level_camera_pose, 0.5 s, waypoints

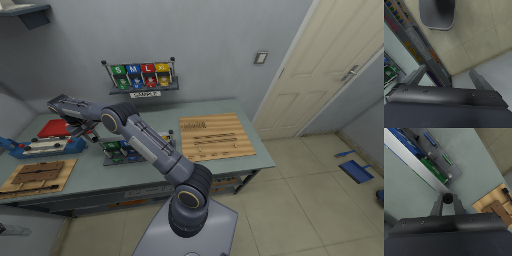R -529 558 414, 0 100 -1, -51 -1 -86, 24. L -469 436 -39, 0 100 0, -45 0 -89, 110. Base. Head -63 49. Camera 737, 0 75 66, 100 0 0
R368640354500600499449499414024 L383609240500600500455500411110 B500500500 E500500

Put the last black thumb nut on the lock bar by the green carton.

R368640354501600499400501508019 E501500
